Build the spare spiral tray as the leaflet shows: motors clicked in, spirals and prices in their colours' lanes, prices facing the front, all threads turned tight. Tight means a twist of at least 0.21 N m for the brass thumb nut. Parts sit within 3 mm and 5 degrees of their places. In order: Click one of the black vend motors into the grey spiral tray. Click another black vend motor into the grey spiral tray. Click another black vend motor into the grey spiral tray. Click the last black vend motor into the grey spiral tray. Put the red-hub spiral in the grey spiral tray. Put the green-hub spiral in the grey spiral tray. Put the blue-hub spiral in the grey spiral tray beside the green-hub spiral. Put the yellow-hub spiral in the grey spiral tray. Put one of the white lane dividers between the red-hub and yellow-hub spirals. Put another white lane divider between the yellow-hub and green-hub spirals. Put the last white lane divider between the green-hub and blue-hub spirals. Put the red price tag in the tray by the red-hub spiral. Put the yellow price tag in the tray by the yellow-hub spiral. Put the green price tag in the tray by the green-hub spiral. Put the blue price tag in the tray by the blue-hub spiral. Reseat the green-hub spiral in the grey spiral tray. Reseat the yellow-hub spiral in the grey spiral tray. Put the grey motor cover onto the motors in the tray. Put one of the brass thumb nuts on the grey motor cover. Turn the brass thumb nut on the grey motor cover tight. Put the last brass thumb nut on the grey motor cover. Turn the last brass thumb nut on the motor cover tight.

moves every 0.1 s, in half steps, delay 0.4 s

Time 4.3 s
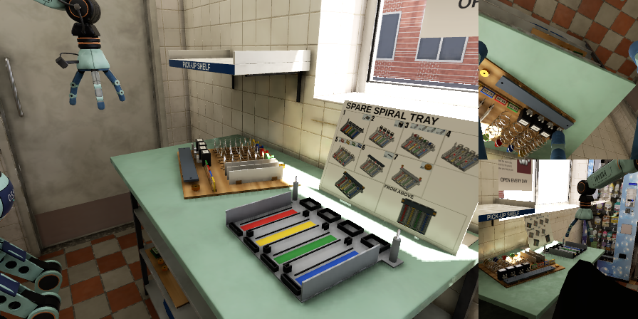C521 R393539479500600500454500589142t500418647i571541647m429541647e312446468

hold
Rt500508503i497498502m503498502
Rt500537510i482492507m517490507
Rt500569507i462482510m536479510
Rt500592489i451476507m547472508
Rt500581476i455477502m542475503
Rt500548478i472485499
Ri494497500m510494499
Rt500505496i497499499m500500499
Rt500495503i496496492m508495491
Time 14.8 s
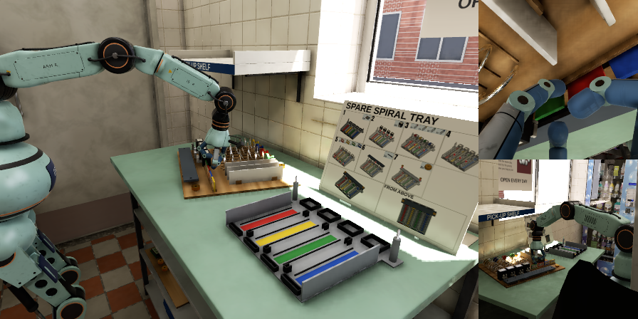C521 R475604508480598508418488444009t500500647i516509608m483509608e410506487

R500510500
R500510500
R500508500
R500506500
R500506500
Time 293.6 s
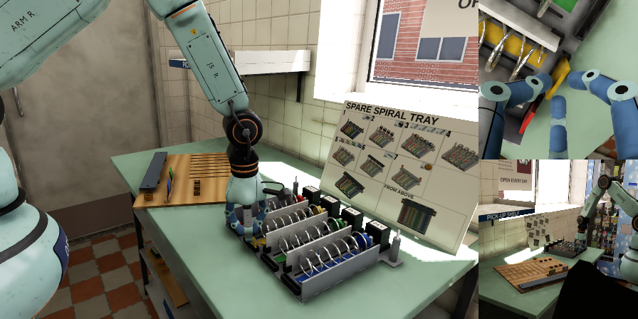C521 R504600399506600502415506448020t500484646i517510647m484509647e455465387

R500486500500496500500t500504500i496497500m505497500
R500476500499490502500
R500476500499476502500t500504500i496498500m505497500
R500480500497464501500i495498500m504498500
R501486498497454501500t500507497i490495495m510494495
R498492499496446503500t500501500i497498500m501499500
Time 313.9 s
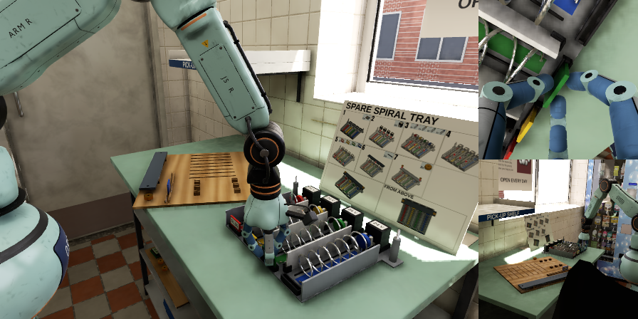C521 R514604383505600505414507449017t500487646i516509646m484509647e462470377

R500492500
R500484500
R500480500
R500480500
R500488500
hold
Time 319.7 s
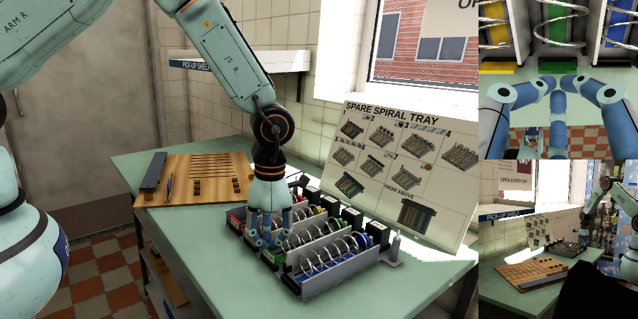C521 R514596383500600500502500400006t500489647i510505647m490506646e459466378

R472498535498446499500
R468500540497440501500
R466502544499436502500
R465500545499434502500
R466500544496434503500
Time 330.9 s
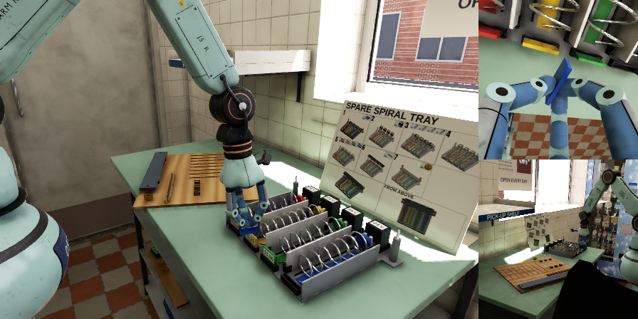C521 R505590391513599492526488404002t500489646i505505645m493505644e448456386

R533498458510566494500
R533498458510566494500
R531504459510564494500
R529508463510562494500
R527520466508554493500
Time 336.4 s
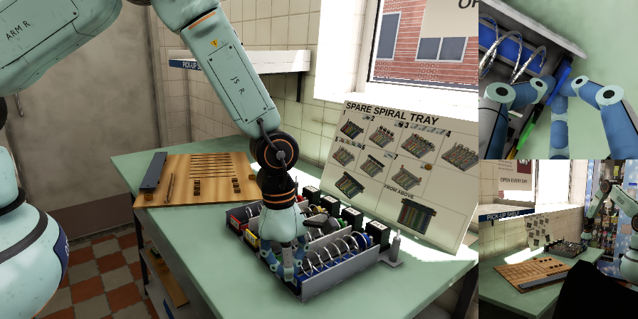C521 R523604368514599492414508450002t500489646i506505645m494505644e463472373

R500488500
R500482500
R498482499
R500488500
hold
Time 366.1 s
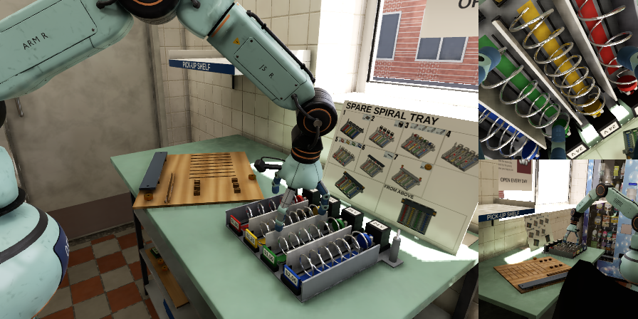C521 R530590407492596526553482583124t500430647i561535647m439535647e466478381

hold
hold
hold
hold
R499504502
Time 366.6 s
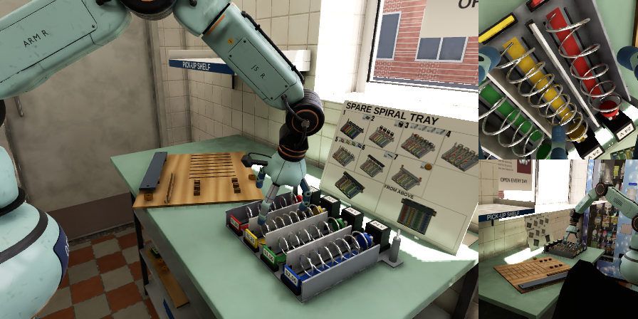C521 R521590413483595528550484585124t500430647i561535647m439535647e464477383

R498508504496500498500
R497510505495500497500
R497508505
R497510505498500499500
R498512504
R498510504
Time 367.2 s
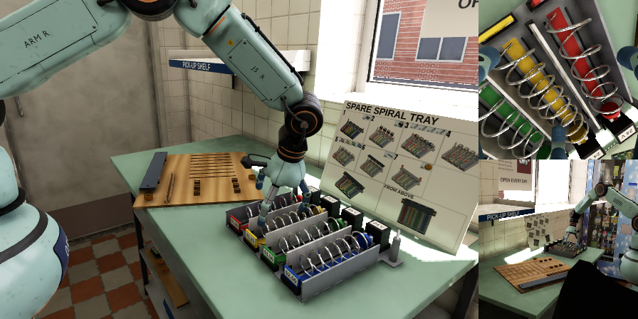C521 R521591414484595526550485585124t500430647i561535647m439535647e465477384

R498510504
R498512504
R498512504
R499510502
R499508502
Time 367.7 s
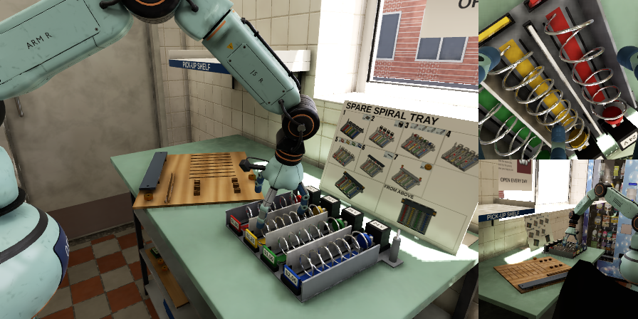C521 R520594415485596525550486585124t500430647i561535647m439535647e465478385

hold
R500500500
hold
Rt500505500m503498500
Rt500510501m508495501
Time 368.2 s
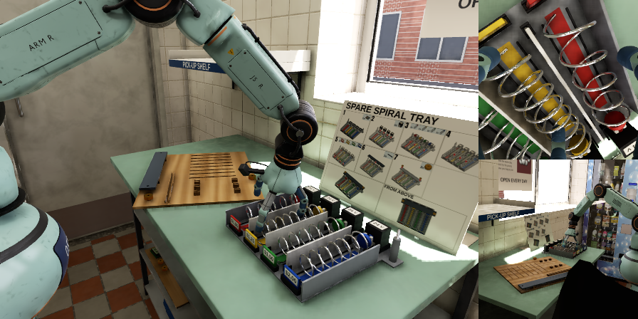C521 R520597416484595525550486585124t500430647i561535647m439535647e465479386

hold
Rt500508500m507496500
Rt500506500m507495500
Rt500506499m508495500
Rt500508500m509493500
Rt500509500m509492501
Rt500512500
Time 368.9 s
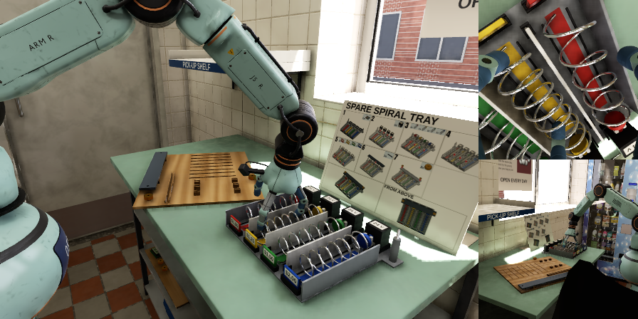C521 R520597416485595525550486585113t500439648i561535647m446532648e465479386

Rt500513500
Rt500514500
hold
hold
R500484500498500499500
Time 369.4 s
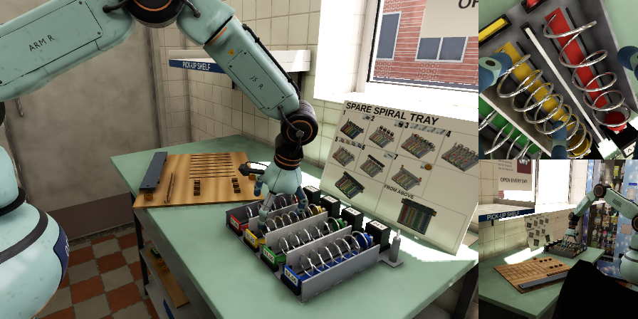C521 R520597416484595525550486585111t500441647i561535647m448532647e466479386

R499470502496500498500
R496468505492502494500
R495476506488502492500
R496484509488500492500
R497494507492500494500
hold
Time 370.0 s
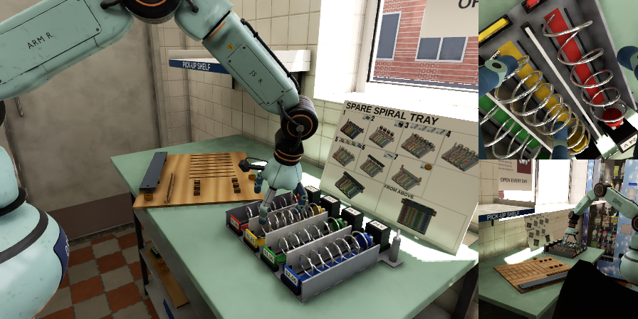C521 R520594416485596524551487585107t500448647i561535647m447534648e464477386

hold
hold
hold
R498504499498500495500
R496508498497500492500
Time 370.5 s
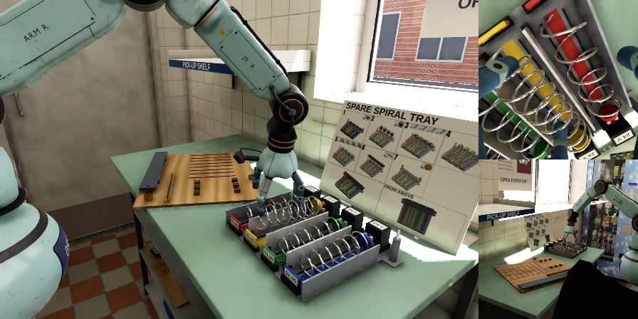C521 R519590417490598517551490586107t500448647i561535647m447534648e461473389

R496510500496500489500
R496512500495502487500
R494514499494502484500
R494514499496500485500
R496510500497500488500
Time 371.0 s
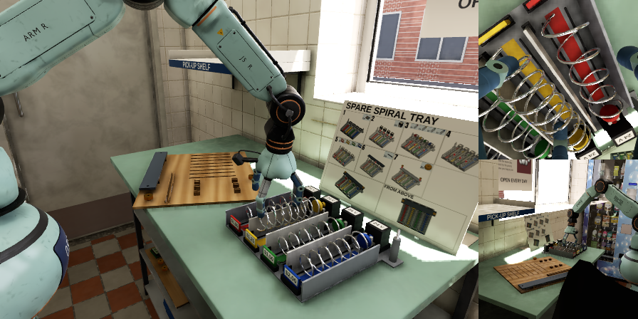C521 R518591417493599516550490586107t500448647i561535647m447534648e460472389

R498506499497500492500
R498504499
R498502499499500497500
hold
hold
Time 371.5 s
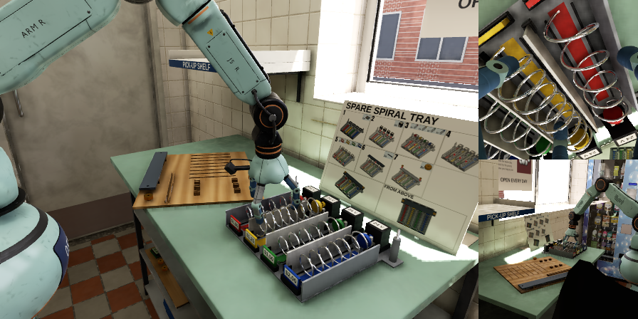C521 R518595416506599512550487586107t500448647i561535647m447534648e457469391

R500500500
R502504501
R502508501
R502510501498500499500
R502510501
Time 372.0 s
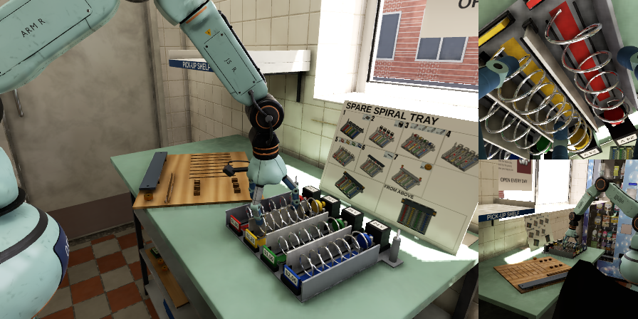C521 R517595416508599511549487586107t500448647i561535647m447534648e457469392

R502512501
R502512501
R502510501
R502510501
Rt500507500
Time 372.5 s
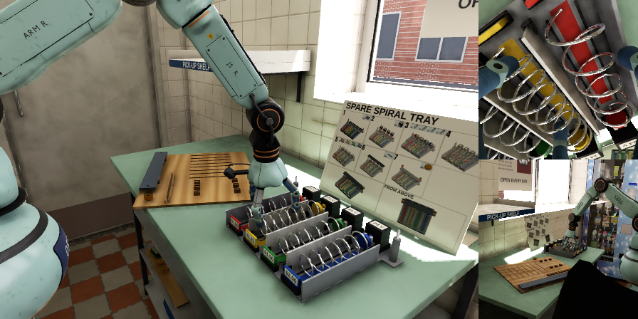C521 R518597416508599510549487586107t500448647i561535647m447534648e458470392

Rt500506500i502501500
Rt500505500
Rt500504499i503502499
Rt500495500i500500499m495503500
Rt500493501i500500499m494504500
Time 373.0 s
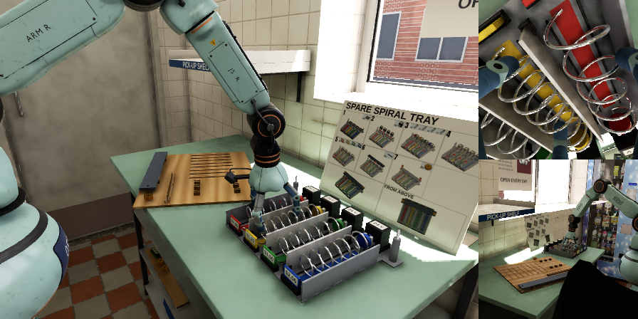C521 R518600417507599510549487586106t500449647i560534647m447534648e459472392

Rt500494501m492505499
Rt500496501i500500501m493504499
Rt500502500m497502500
Rm500500501
Rt500504499m502499500
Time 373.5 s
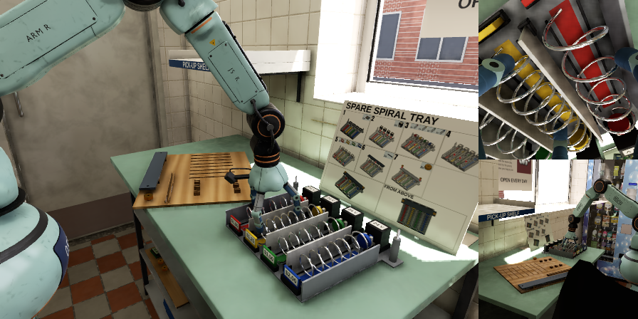C521 R518600417508599510549487586113t500443648i559534646m443537648e459472393

Rm502499500
Rt500501500
hold
hold
R496490498
R495478497
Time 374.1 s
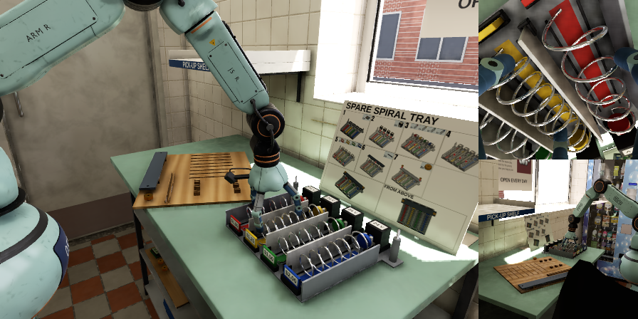C521 R518600417508599510549487586113t500445647i559534647m441538648e459472393

R495474497t500498500m499499500
R495476497t500496500
R496484498t500495499m498498499
Rt500495499
Rt500496499
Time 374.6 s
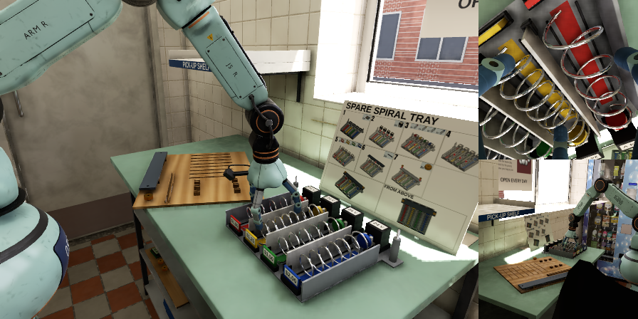C521 R517597416508599510549487586113t500444648i559534647m441538648e458470392

hold
R501498498t500491500i502501499m500499500
R503488499503500504500
R505478498505500507500
R510476494507498512500
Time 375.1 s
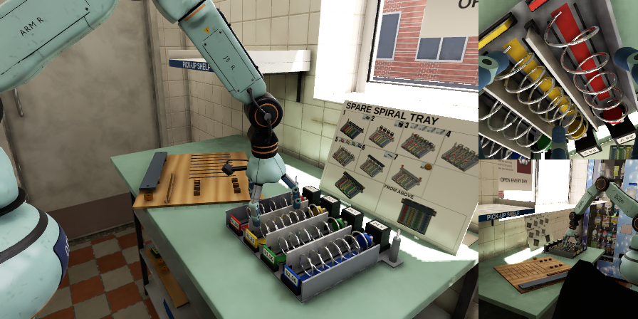C521 R517595416508599510549487586118t500438647i559534647m439536647e456468392

R512482493509498518500
R514488493512498521500
R512492494511498519500
R507502499509498513500
R502514501506498510500
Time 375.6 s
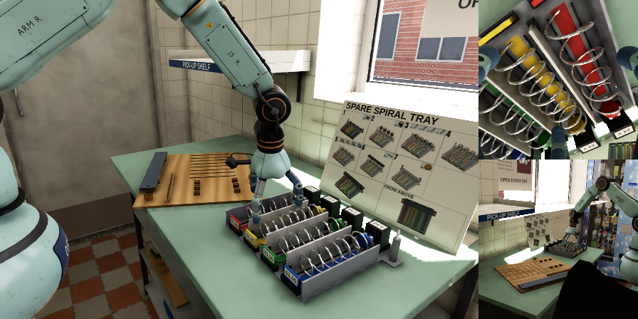C521 R518590415501599514550487586125t500430647i561535647m439535647e457467390

hold
R500504500
hold
hold
R500502500
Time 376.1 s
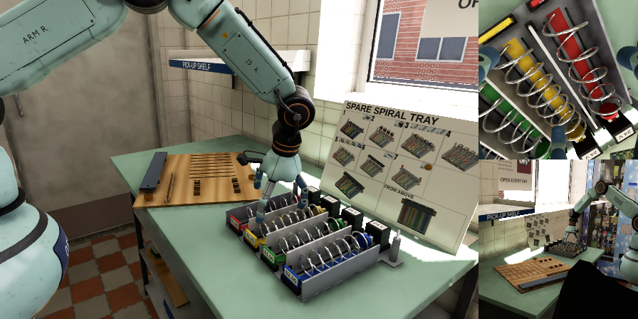C521 R520591415487597522550487586125t500429647i561535647m439535647e462474386

R499504502496500498500
R497508505495500497500
R497510505495500497500
R498510504
R499510502498500499500
R499512502498500499500
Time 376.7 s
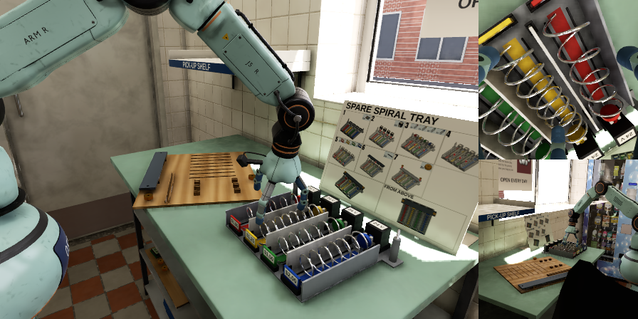C521 R520591415488597520550488586125t500429647i561535647m439535647e462474387

R498512504
R498512504
R499512502
R499512502
R499508502
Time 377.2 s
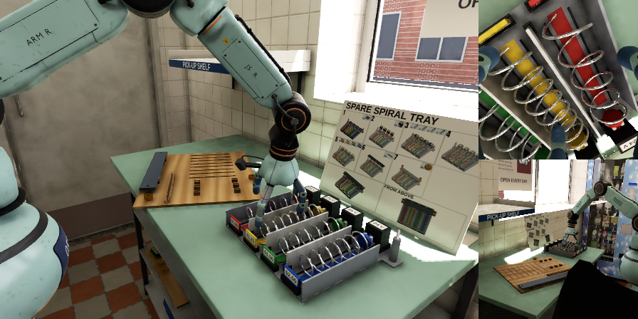C521 R519594416489598518550490586125t500429647i561535647m439535647e463475388

R499504502
hold
hold
Rt500505500m505498500
Rt500510501m509495501
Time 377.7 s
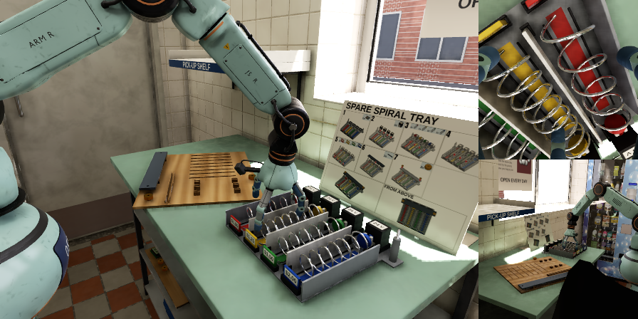C521 R519597417489598518550490586125t500429647i561535647m439535647e463477389

Rm509495501
Rt500508500m508495500
Rt500506500m510494501
Rt500507500m511493501
Rt500509500m511491501
Rt500511500
Rt500512500m510491500
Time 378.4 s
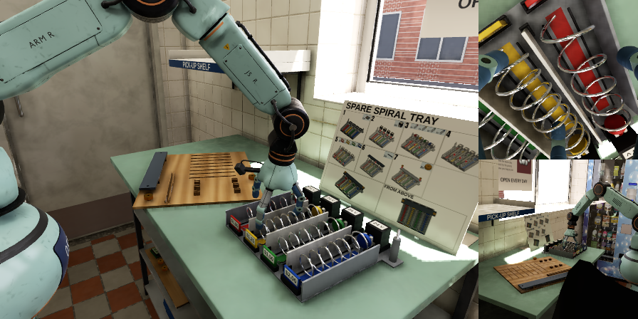C521 R519597417489598518550490586113t500438648i561535647m446531647e463477389

Rt500514500
Rt500515500
hold
R500498500
R500488500
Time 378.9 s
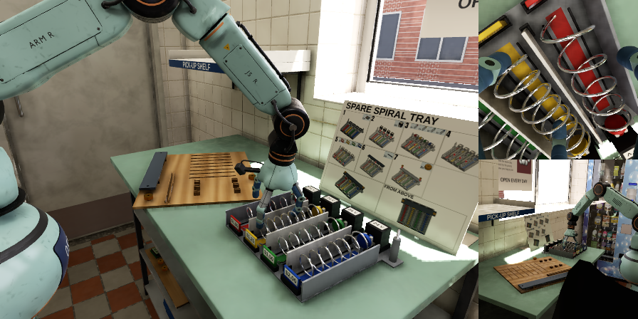C521 R519597417489598518550490586110t500441647i561535647m449532648e463477389

R500476500
R500468500504500500500
R500468500508500502500
R501476498507500503500
R501488498507502503500
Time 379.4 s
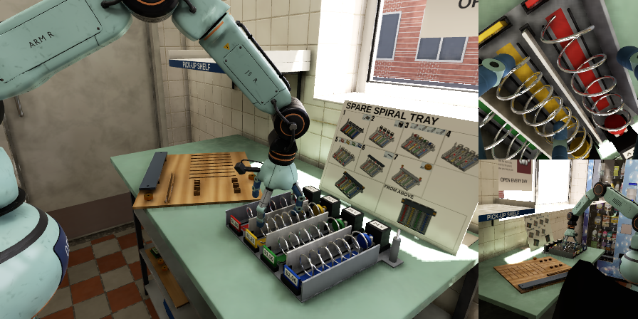C521 R519596417489598518550490586109t500445647i561535647m448533647e463477389

R500496500
hold
hold
hold
R500504500497500496500
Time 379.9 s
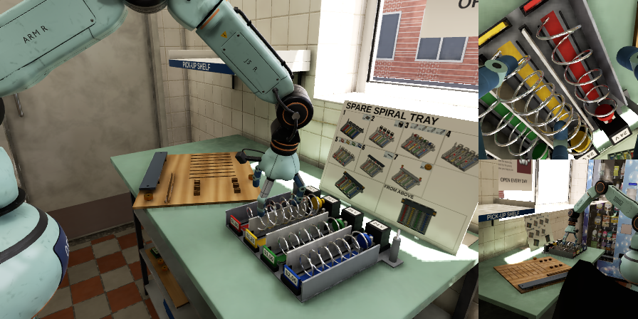C521 R519590417487596523551487585107t500447647i561535647m449533647e462474387

R498508499495500491500
R496512500494502488500
R496514500493502488500
R496516500491502487500
R496514500493504488500
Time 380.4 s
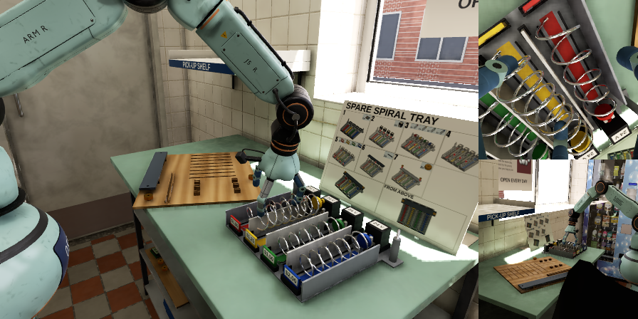C521 R519590417487597523551486585107t500447647i561535647m449534647e462473387

R496510500494502490500
R497508501495500491500
hold
hold
hold
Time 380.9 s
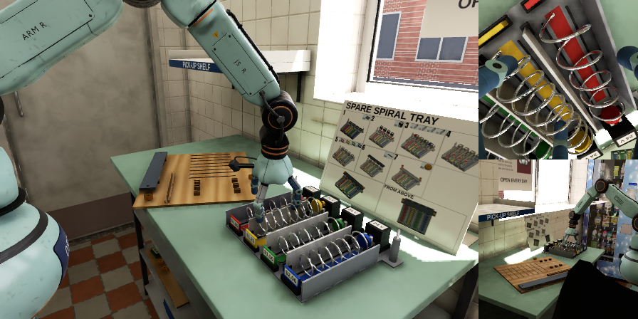C521 R518594416498599517551486585107t500447647i561535647m449534647e459471389

R501500498500502500500
R501500498501502503500
R501504498503502504500
R503508499
R503510499
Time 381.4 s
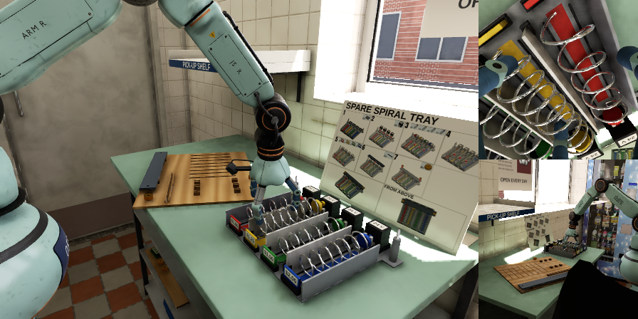C521 R518595416502599515551486585107t500447647i561535647m449534647e459470390

R502510501
R502510501
R502510501
R500510500
R499508502
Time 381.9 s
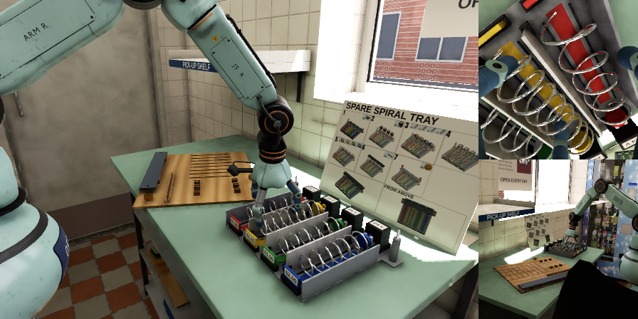C521 R518597416500599516552486584106t500447647i561535647m449534647e460472390

hold
R500500500
hold
hold
hold
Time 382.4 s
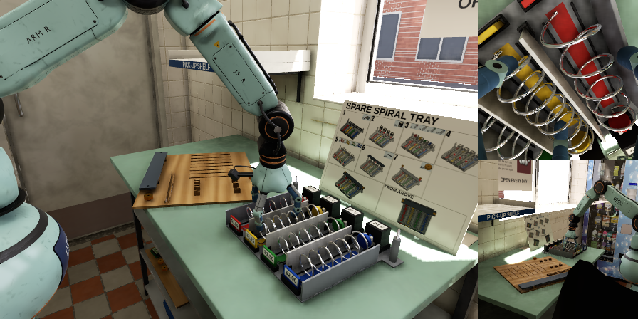C521 R518599416500599516552486584107t500447647i561535647m449534647e461474390

R502500501499500497500
R501500503497500496500
R499500502496500498500
R499500502496500498500
hold
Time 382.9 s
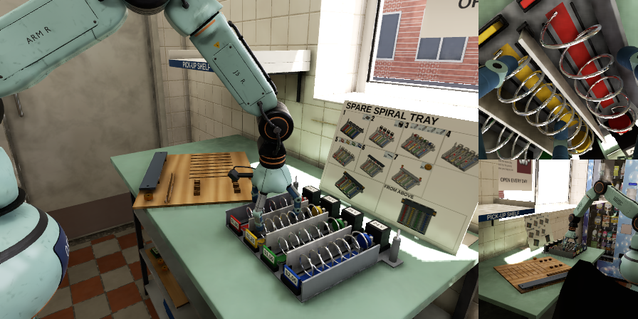C521 R518600416501599516552486584106t500447647i561535647m449534647e461474390

hold
Rt500504500m505494501
Rt500493501m493504500
Rt500492500m492504499
Rt500491500m490505499
